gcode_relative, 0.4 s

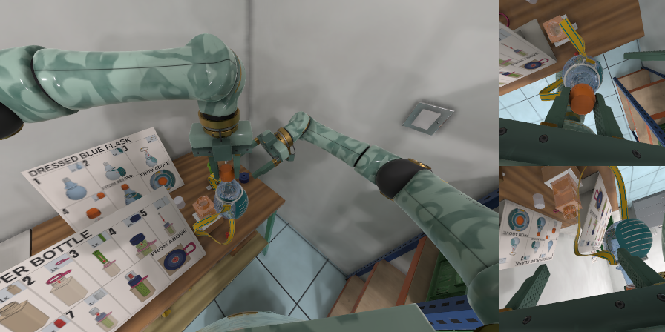R 507 -51 1088, -29 86 -41, -95 -32 0, 100. L 387 12 1178, -1 1 -100, -1 -100 -1, 35. Base. Camera 121 -10 1461, 70 -8 -71, -12 -99 0

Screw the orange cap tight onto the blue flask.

T2 G91 G1 X0.0 Y0.0 Z0.0 A0.0 B0.0 C0.0 S25.5
M100 (base) -5.4 6.1 0.2
